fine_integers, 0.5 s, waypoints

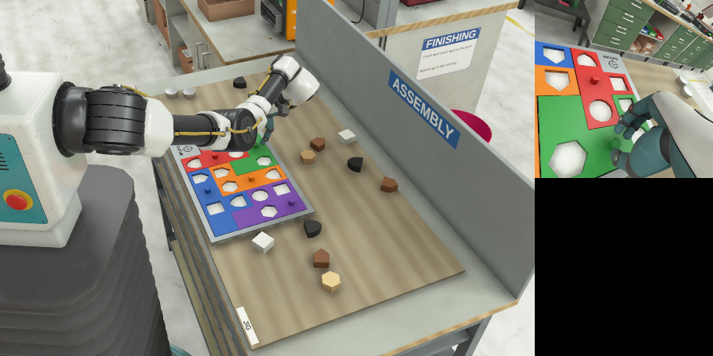R 506 -379 59, -7 9 -99, 26 96 7, 19, tips 14 30 124, 23 63 125, 6 64 126, -10 42 59, -22 40 54. Base. Camera -692 -485 1021, 73 5 -68, 6 -100 0
50584,-37930,5851,-3957,-30293,-1246,1889,1436,2975,12415,2340,6327,12531,578,6401,12564,-984,4189,5893,-2197,4030,5400,0,0,0

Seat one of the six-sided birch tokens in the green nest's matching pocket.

49667,-42794,8138,-10581,-28719,-914,4897,1537,1474,12415,2340,7848,12531,578,7901,12564,-979,4123,6441,-2201,4031,5644,-2,3,0
